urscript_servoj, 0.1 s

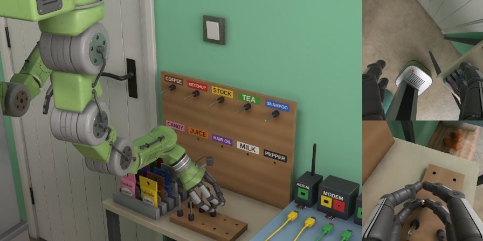R joints -9 -3 29 52 113 89 -26, 517 -291 64, 20 -61 -77, -95 -31 0, 0, tips 18 -6 146, 18 7 146, -18 9 147, -18 -9 147. L joints 10 2 46 70 105 165 -136, 516 275 266, 0 0 -100, 63 -78 0, 126, tips 18 74 147, 18 -74 147, -18 -74 147, -18 74 147. Torso joints 793. Base. Camera -792 -1027 1011, 76 50 -41, 54 -84 -3
servoj([-0.1522, -0.0533, 0.5105, 0.9065, 1.9720, 1.5513, -0.4470]) # right
rq_move(255) # right
set_thumb([0.018, -0.006, 0.146]) # right
set_index([0.018, 0.007, 0.146]) # right
set_middle([-0.018, 0.009, 0.147]) # right
set_ring([-0.018, -0.009, 0.147]) # right
servoj([0.1764, 0.0302, 0.8104, 1.2252, 1.8321, 2.8784, -2.3796]) # left
rq_move(0) # left
set_thumb([0.018, 0.074, 0.147]) # left
set_index([0.018, -0.074, 0.147]) # left
set_middle([-0.018, -0.074, 0.147]) # left
set_ring([-0.018, 0.074, 0.147]) # left
set_torso([0.793])
set_base([0.000, 0.000, 0.0000])

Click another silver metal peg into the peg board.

set_thumb([0.018, 0.006, 0.139]) # right
set_index([0.018, -0.011, 0.136]) # right
set_middle([-0.018, -0.011, 0.136]) # right
set_ring([-0.018, 0.011, 0.136]) # right
set_base([0.000, 0.000, 0.0001])
